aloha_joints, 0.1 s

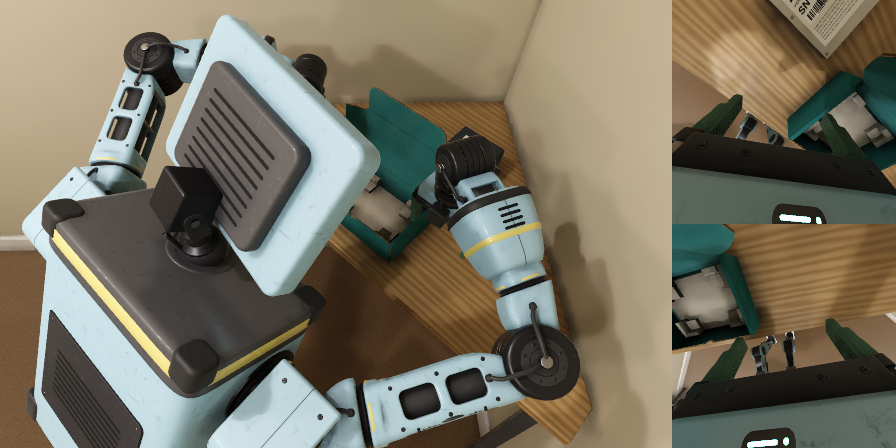R joints 131 38 -78 99 -80 106 -116, 513 -184 175, -1 1 -100, -1 -100 -1, 110. L joints 142 38 -103 98 -76 86 -94, 537 188 116, 1 0 -100, 47 -88 1, 110. Torso joints 315. Base. Camera 26 -382 945, 40 39 -83, 69 -73 -1
[2.482, 0.660, -1.801, 1.705, -1.319, 1.509, -1.641, 1.00, 2.290, 0.666, -1.353, 1.729, -1.392, 1.845, -2.028, 1.00, 0.315, 0.000, 0.000, 0.000]

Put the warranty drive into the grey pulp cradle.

[2.498, 0.721, -1.824, 1.702, -1.320, 1.519, -1.546, 1.00, 2.292, 0.666, -1.353, 1.728, -1.391, 1.847, -2.028, 1.00, 0.314, 0.000, 0.000, 0.000]
